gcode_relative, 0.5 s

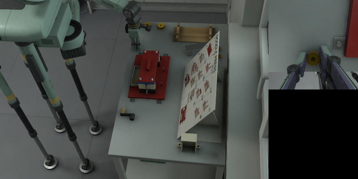R 479 219 22, 1 0 -100, -1 -100 0, 24. Base. Camera 840 -1179 1560, -17 57 -80, 98 15 -11

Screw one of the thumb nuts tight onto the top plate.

G91 G1 X0.2 Y0.0 Z28.3 A0.0 B0.0 C0.0 S15.7
